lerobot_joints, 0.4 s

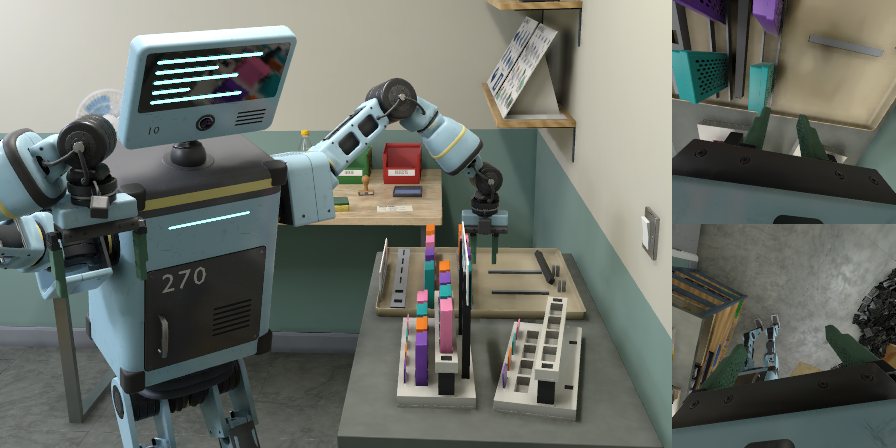R joints 134 56 -84 106 116 -115 56, 380 -299 410, 0 -1 -100, 0 -100 1, 110. L joints 23 127 -78 87 -26 45 -107, 100 753 141, 0 0 -100, 69 72 0, 38. Torso joints 490. Base. Camera 1551 -665 833, -80 53 -28, 56 82 -3
{"right_j1.pos": 134.0, "right_j2.pos": 56.3, "right_j3.pos": -83.6, "right_j4.pos": 106.1, "right_j5.pos": 116.5, "right_j6.pos": -114.7, "right_j7.pos": 56.5, "right_grip.pos": 100, "left_j1.pos": 22.6, "left_j2.pos": 127.0, "left_j3.pos": -78.1, "left_j4.pos": 86.9, "left_j5.pos": -26.0, "left_j6.pos": 44.6, "left_j7.pos": -107.1, "left_grip.pos": 34, "t1.pos": 490.0, "forward.pos": 0.0, "left.pos": 0.0, "turn_left.pos": 0.0}

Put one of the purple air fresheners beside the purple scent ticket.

{"right_j1.pos": 134.1, "right_j2.pos": 56.3, "right_j3.pos": -83.6, "right_j4.pos": 106.0, "right_j5.pos": 116.4, "right_j6.pos": -114.7, "right_j7.pos": 56.5, "right_grip.pos": 100, "left_j1.pos": 35.0, "left_j2.pos": 131.4, "left_j3.pos": -96.0, "left_j4.pos": 89.7, "left_j5.pos": -24.9, "left_j6.pos": 42.9, "left_j7.pos": -117.7, "left_grip.pos": 34, "t1.pos": 490.0, "forward.pos": -0.1, "left.pos": 0.0, "turn_left.pos": 0.0}
